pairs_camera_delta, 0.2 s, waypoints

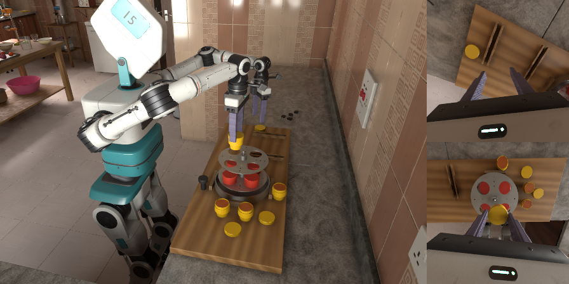R 83 -28 1130, 0 85 52, -39 48 -79, 57. L 220 -125 1511, 1 86 51, 31 49 -82, 69. Base. Camera 832, -1 -86 -51

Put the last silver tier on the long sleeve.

R: position x=+0 y=-14 z=+31 rotation rx=+0.1 ry=+0.0 rz=-0.1 grip=-10 | L: position x=+14 y=-9 z=+52 rotation rx=-0.1 ry=-3.9 rz=-2.3 | base forward=+0 left=+0 turn_left=+0.0
